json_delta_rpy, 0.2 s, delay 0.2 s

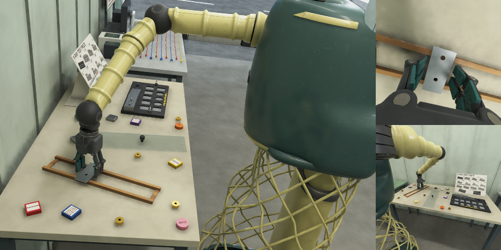R 699 193 33, 0 0 -100, -100 9 0, 63. Base. Camera 232 1157 835, 12 -87 -48, -97 -20 13

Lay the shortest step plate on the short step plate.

{"arm": {"grip": 0.34}}
